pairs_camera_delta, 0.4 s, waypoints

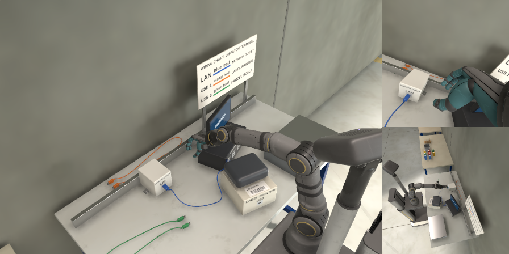R 4 104 1402, -36 77 52, -51 -64 58, 34, tips 12 16 104, 18 63 105, 3 63 105. Base. Camera 1219, -4 -77 -64

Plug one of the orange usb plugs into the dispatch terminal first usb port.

position x=+0 y=+0 z=+0 rotation rx=-0.1 ry=+0.0 rz=+0.0 grip=+1 thumb thumb_x=-1 thumb_y=+0 thumb_z=+0 index index_x=+0 index_y=+0 index_z=+0 middle middle_x=+0 middle_y=+1 middle_z=+0 | base forward=+9 left=+117 turn_left=+0.2
